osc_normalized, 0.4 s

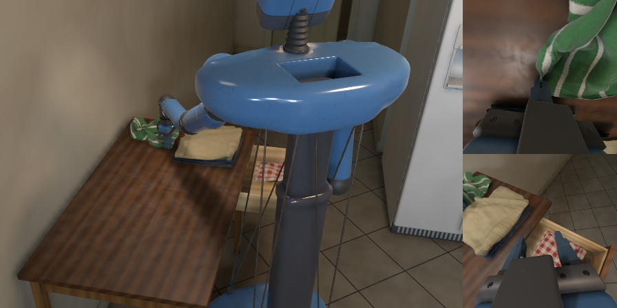R 471 -172 953, 75 13 -65, 18 -98 1, 60. L 688 259 816, 2 3 -100, 78 -62 0, 2. Base. Camera -1259 698 2041, 79 -31 -54, -35 -94 3

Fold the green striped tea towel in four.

[0.000, 0.000, 0.000, 0.000, 0.000, 0.000, -0.27, -0.035, 0.033, 0.191, 0.026, -0.017, 0.000, 0.97, 0.000, 0.000, 0.000]
